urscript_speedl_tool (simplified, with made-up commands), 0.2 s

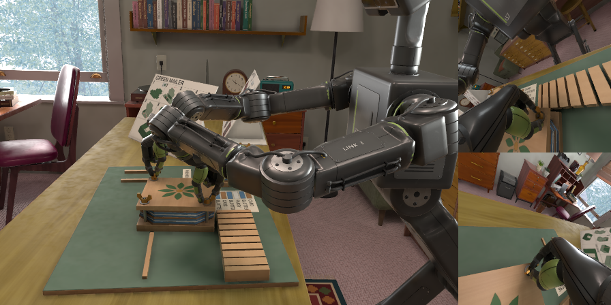R -196 406 1071, -4 100 -4, -79 -1 62, 0, tips 13 40 122, 16 54 123, 7 44 70, -10 40 62, -21 40 56. L -43 409 923, -9 99 15, -83 1 -56, 7, tips 16 -31 124, 15 -62 126, 6 -44 75, -10 -40 66, -21 -39 59. Base. Camera 508, 1 31 95, 100 -2 0

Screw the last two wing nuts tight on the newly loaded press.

right: speedl(in_tool([0.002, -0.001, 0.000, 0.00, 0.00, 0.00]), a=5)
right: rq_move(255)
right: set_thumb([0.000, -0.023, 0.011])
right: set_index([-0.003, 0.024, 0.011])
right: set_middle([0.000, 0.001, -0.009])
right: set_ring([0.000, 0.000, -0.008])
right: set_little([-0.002, -0.001, -0.008])
left: speedl(in_tool([-0.001, 0.003, 0.000, 0.00, 0.00, 0.00]), a=5)
left: rq_move(237)
left: set_thumb([0.005, 0.003, 0.003])
left: set_index([0.001, -0.008, -0.002])
left: set_middle([0.000, 0.000, 0.000])
left: set_ring([0.000, 0.000, 0.000])
left: set_little([0.000, 0.000, 0.000])
set_base([0.000, 0.000, 0.00])
